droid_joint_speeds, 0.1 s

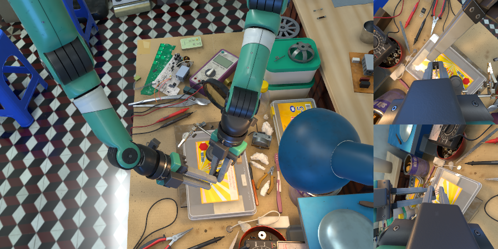R joints -30 1 44 79 -38 -47, 175 74 144, 9 76 -64, 27 -64 -72, 16. L joints -24 -23 84 11 -42 -28, 150 98 132, 24 -25 -94, -71 -71 0, 15. Torso joints 409. Base. Camera 514 39 962, -54 -1 -84, 9 99 -6

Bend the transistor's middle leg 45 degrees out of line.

[-0.05, -0.09, 0.22, -0.14, 0.02, 0.22, 0.80, 0.00, 0.00, 0.00, 0.00, 0.00, 0.01, 0.99, 0.000, 0.000, 0.000, 0.00]
